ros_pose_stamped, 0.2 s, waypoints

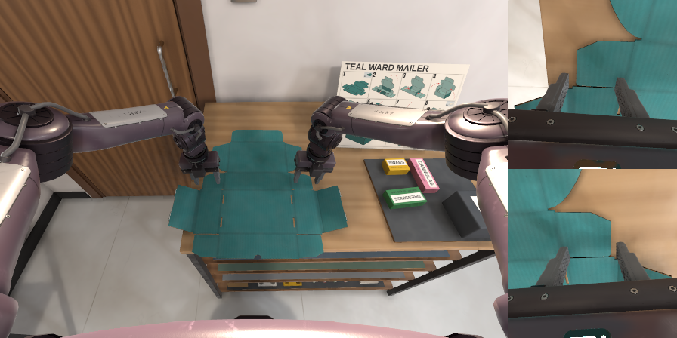R 581 -175 32, 0 7 -100, 1 -100 -7, 60. L 580 154 31, 0 -7 -100, 1 -100 7, 60. Base. Head 0 53. Camera 132 0 687, 60 0 -80, 0 -100 0
right_pose: {position: {x: 0.5814, y: -0.1753, z: 0.0324}, orientation: {x: -0.999, y: -0.003, z: -0.001, w: 0.035}}
right_gripper: {position: 0.0604}
left_pose: {position: {x: 0.5798, y: 0.1544, z: 0.0314}, orientation: {x: 0.999, y: 0.004, z: 0.000, w: 0.036}}
left_gripper: {position: 0.0599}
base: {forward: 0.0000, left: 0.0000, turn_left: 0.000}
head: {pan: -0.001, tilt: 0.919}

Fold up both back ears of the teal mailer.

right_pose: {position: {x: 0.5821, y: -0.1773, z: 0.0183}, orientation: {x: -0.999, y: 0.001, z: -0.001, w: 0.035}}
left_pose: {position: {x: 0.5846, y: 0.1511, z: 0.0184}, orientation: {x: 0.999, y: -0.002, z: -0.001, w: 0.036}}
head: {pan: -0.003, tilt: 0.918}
